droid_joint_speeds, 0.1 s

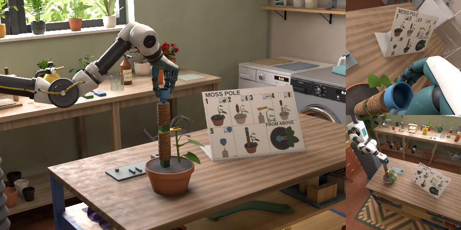R joints 67 35 62 36 -100 -25, 569 -496 1232, 0 -2 -100, 98 21 -1, 41, tips 15 18 125, 24 74 125, 6 74 125, -10 43 56, -22 42 51. Torso joints 442. Base. Camera -529 -1811 1636, 63 73 -28, 75 -66 -2

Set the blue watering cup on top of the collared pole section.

[-0.33, -0.33, 0.54, -1.40, 0.03, 1.82, 0.72, 0.000, 0.000, 0.000, 0.000, 0.000, 0.000, 0.000, 0.000, 0.000, 0.000, 0.000, 0.000, 0.000, 0.000, 0.000, 0.000, 0.000, 0.000, 0.00]
